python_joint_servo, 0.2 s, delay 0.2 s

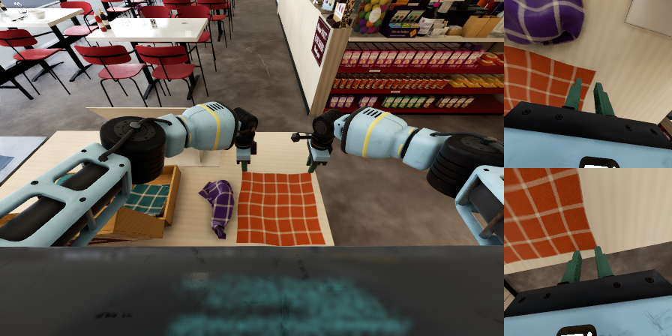R joints 86 30 -96 66 84 -72 -51, 557 -229 65, 0 1 -100, 100 -1 0, 26. L joints 91 -2 -112 43 -82 68 -45, 564 28 64, 1 1 -100, 100 -1 1, 24. Torso joints 505. Base. Head 0 52. Camera 106 0 624, 62 0 -78, 0 -100 0
right.servo_j([1.504, 0.515, -1.684, 1.155, 1.472, -1.259, -0.891])
right.gripper.move(0.026)
left.servo_j([1.586, -0.040, -1.947, 0.750, -1.423, 1.195, -0.783])
left.gripper.move(0.024)
torso.move(0.505)
base.move(0.000, 0.000, 0.000)
head.move(-0.002, 0.899)

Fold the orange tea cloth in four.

right.servo_j([1.494, 0.495, -1.712, 1.100, 1.492, -1.224, -0.924])
left.servo_j([1.552, -0.068, -1.950, 0.680, -1.428, 1.178, -0.817])
head.move(-0.004, 0.899)
